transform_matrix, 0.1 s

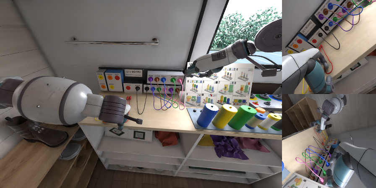R 708 -280 252, 64 -6 -77, 9 100 -1, 14, tips 24 34 133, 26 82 136, 9 54 93. L 614 105 6, 3 19 -98, -100 9 -1, 17, tips 24 -32 133, 26 -84 135, 8 -54 93. Base. Head 0 35. Camera 263 0 456, 81 0 -58, 0 -100 0
right matrix: -0.767 0.085 0.636 0.708 0.059 0.996 -0.063 -0.280 -0.639 -0.011 -0.769 0.252; gripper: 0.014; thumb: 0.024 0.034 0.133; index: 0.026 0.082 0.136; middle: 0.009 0.054 0.093
left matrix: -0.089 -0.996 0.027 0.614 -0.977 0.092 0.194 0.105 -0.196 -0.009 -0.981 0.006; gripper: 0.017; thumb: 0.024 -0.032 0.133; index: 0.026 -0.084 0.135; middle: 0.008 -0.054 0.093
base: 0.000 0.000 0.000
head: -0.002 0.619

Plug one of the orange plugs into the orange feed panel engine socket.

right thumb: 0.024 0.033 0.133
left matrix: -0.089 -0.996 0.027 0.614 -0.977 0.092 0.194 0.105 -0.196 -0.009 -0.981 0.019; index: 0.026 -0.083 0.135
